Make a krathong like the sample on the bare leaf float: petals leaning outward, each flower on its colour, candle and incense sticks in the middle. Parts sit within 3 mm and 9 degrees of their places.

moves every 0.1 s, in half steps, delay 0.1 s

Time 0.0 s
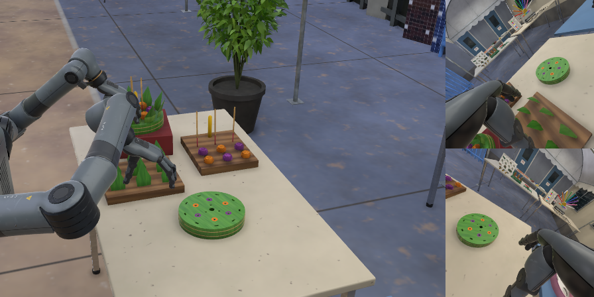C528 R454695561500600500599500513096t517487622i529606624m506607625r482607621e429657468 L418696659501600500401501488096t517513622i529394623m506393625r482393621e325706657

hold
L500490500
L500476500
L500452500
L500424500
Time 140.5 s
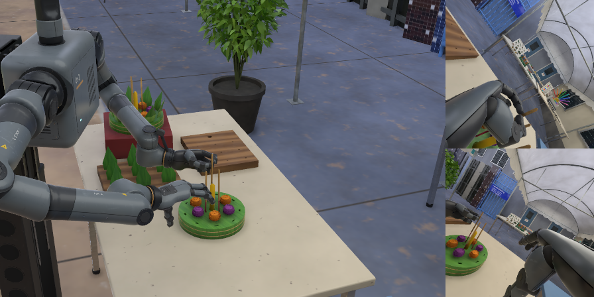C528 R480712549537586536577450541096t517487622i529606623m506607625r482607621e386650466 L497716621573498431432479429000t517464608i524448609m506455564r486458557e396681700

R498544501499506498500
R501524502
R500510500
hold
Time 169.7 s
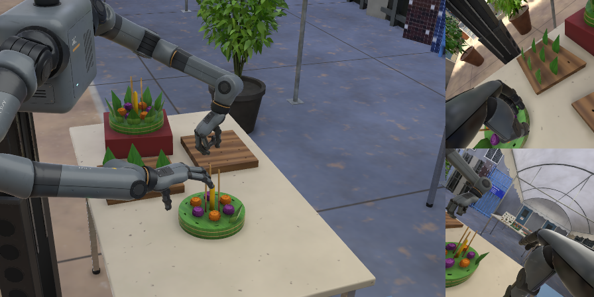C528 R480695549538586534578450538096t517487622i529606623m506607625r482607621e383631468 L493718657527596508591472532026t516474624i525432624m506432624r487460567e434640702

L446508555500578497500
L445510553500576497500
L443512552500576497500
L444512549499576498500
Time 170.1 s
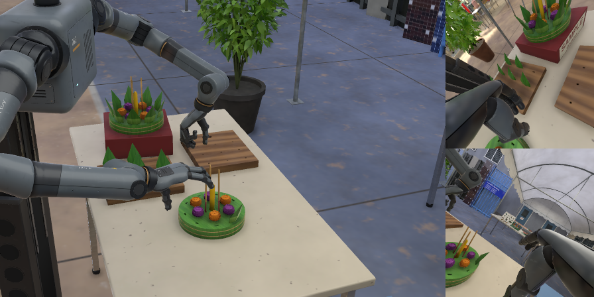C528 R480696549538586534578450538096t517487622i529606623m506607625r482607621e383631468 L481720669530595492592469476026t516474623i525432624m506432624r487460567e425631711

L442512546499576498500
L440514544498576497500
L437518542496574498500
L432520543497570500500
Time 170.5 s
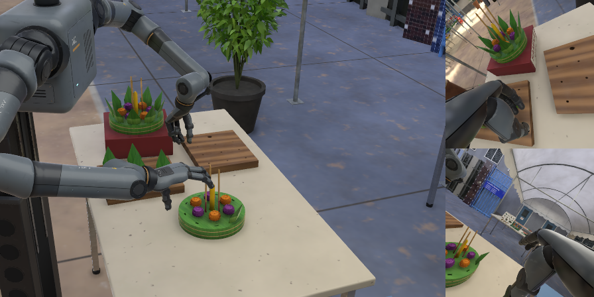C528 R480696549538586534578450538096t517487622i529606623m506607625r482607621e384631468 L468723678522594476564467431026t516474624i525432624m506432624r487460567e416620717

L425522540499558498500
L428522533499540498500
L443518523498522501500
L461514515498510501500
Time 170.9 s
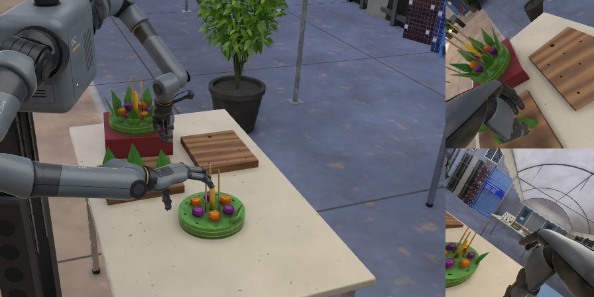C528 R480695549539586534578450538096t517487622i529606623m506607625r482607621e384631468 L452727686512594468533466412026t516474623i525432624m506432624r487460567e410611719

L483506507
hold
L500500500
hold
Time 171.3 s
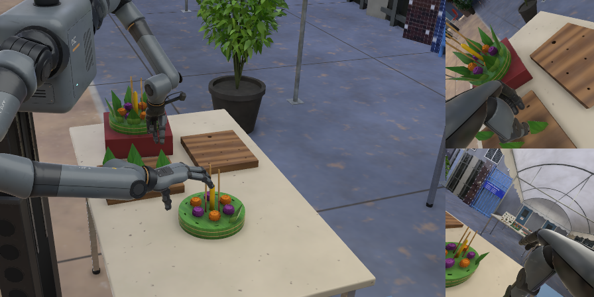C528 R480696549538586534578450538096t517487622i529606623m506607625r482607621e383631468 L449729687511594467531465412026t516474623i525432624m506432624r487460567e409610719

L499502498
L501510494502500499500
L501522492502498499500
L505540487
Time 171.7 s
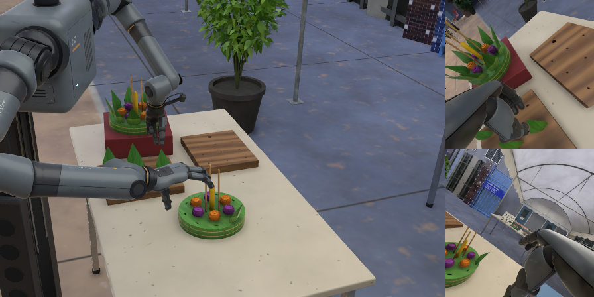C528 R480695549539586534578450538096t517487622i529606623m506607625r482607621e383631468 L449731686511594468531466411026t516474624i525432624m506432624r487460567e409613719

L508556480502498499500
L508562477
L507560478
L504544485
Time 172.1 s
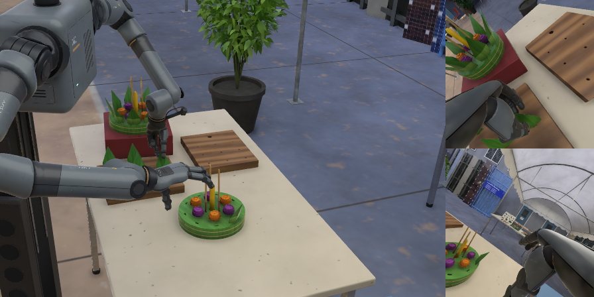C528 R480695549538586534578450538096t517487622i529606623m506607625r482607621e383631468 L451744682512594468532466412026t516474624i525432624m506432624r487460567e411626716

L502528489
L501514494
hold
hold
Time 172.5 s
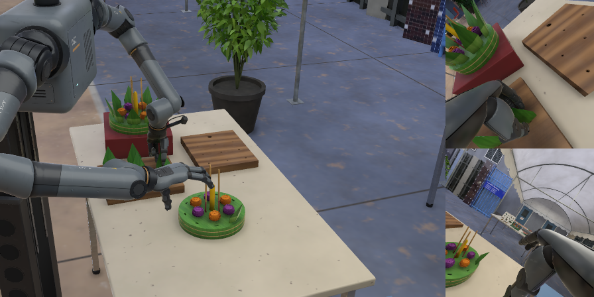C528 R480695549538586534578450538096t517487622i529606623m506607625r482607621e383631468 L451748680512594468532466411026t516474623i525432624m506432624r487460567e412630715

Lt500497500i500502500m500502500
Lt500495500i500504500m500504500
Lt500495500m500504500
Lt500495500i500504500m500504500
Lt500496500i500504500m500504500
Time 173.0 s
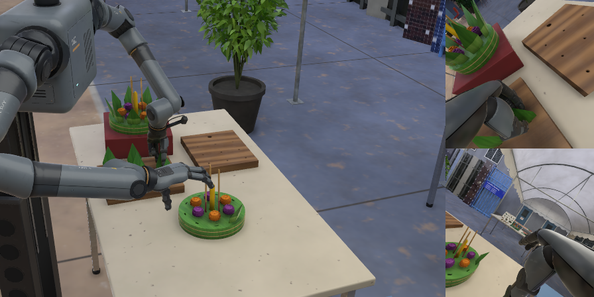C528 R480695549538586534578450538096t517487622i529606623m506607625r482607621e383631468 L451748680512594468532466411016t516469624i525436624m506437624r487460567e412630715

Lt500496500i500504500m500504500
Lt500496500i500504500m500505500
Lt501500500i500504500m500505500
Lt500501500i500504500m500505500
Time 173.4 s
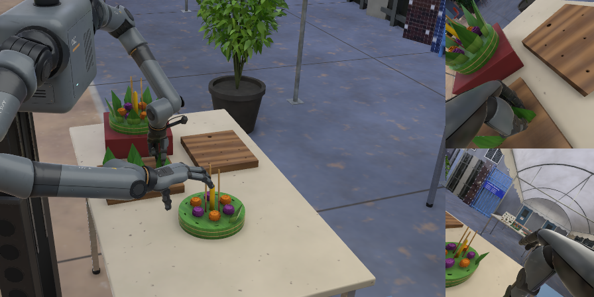C528 R480695549538586534578450538096t517487622i529606623m506607625r482607621e383631468 L451748680512594468532466411008t517466624i525441625m506442624r487460567e412630715

Li500505500m500505500
Li500505500m500505500
Li500505500m500504500
Lt501493498i500501499m500501499
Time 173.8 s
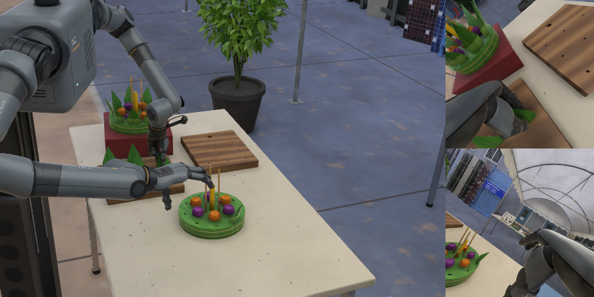C528 R480695549538586534578450538096t517487622i529606623m506607625r482607621e383631468 L451748680512594468532466411007t516469624i524445625m506447625r487460567e412630715

Lt502484495i500504498m500504497r500500498
Lt503477492i499507496m500507495r500500497
Lt502478492i499510496m500509495
Lr500500497
